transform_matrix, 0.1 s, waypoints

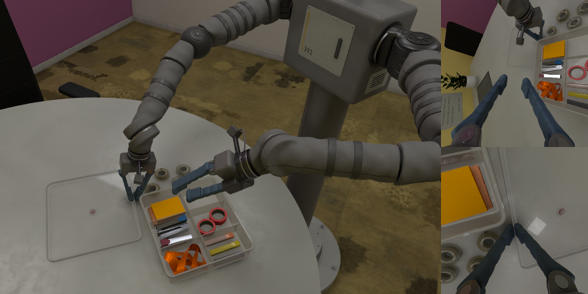R 712 -120 15, 17 -5 -98, 94 -28 18, 1. L 684 143 258, 57 -55 -62, -62 21 -76, 35. Camera 1000 661 916, -47 -59 -65, -81 59 5
right matrix: 0.287 0.942 0.174 0.712 0.958 -0.282 -0.054 -0.120 -0.001 0.182 -0.983 0.015; gripper: 0.001
left matrix: -0.541 -0.621 0.567 0.684 -0.812 0.207 -0.546 0.143 0.222 -0.756 -0.616 0.258; gripper: 0.035

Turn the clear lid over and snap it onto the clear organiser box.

right matrix: 0.281 0.944 0.173 0.712 0.960 -0.276 -0.048 -0.120 0.002 0.180 -0.984 0.014; gripper: 0.000
left matrix: -0.536 -0.624 0.568 0.684 -0.814 0.204 -0.544 0.143 0.224 -0.754 -0.617 0.258
